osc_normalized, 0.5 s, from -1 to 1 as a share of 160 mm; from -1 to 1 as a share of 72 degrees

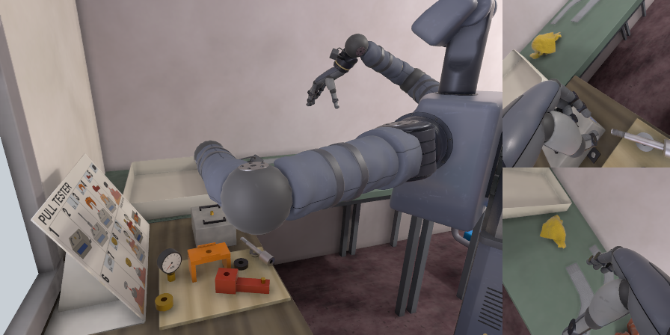R 500 -169 366, 0 0 -100, 100 0 0, 96, tips 15 -12 123, 21 106 124, 4 106 125, -13 107 122, -28 104 102. L 447 310 117, -8 -6 -99, -60 80 0, 12, tips 15 -28 124, 15 -66 126, 6 -43 74, -10 -40 66, -21 -39 59. Base. Camera -125 812 505, 68 -66 -32, -70 -71 -1

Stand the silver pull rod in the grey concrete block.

[0.000, 0.000, 0.000, 0.000, 0.000, 0.000, -1.00, 0.000, 0.000, 0.000, 0.000, 0.000, 0.000, 0.000, 0.000, 0.000, 0.000, 0.000, 0.000, 0.000, 0.000, 0.000, -0.215, -0.012, -0.223, -0.007, 0.023, -0.461, 0.91, 0.000, -0.032, -0.010, 0.001, 0.028, -0.011, -0.007, 0.001, -0.013, 0.000, 0.001, -0.009, -0.003, 0.000, -0.006, 0.000, 0.000, 0.000]
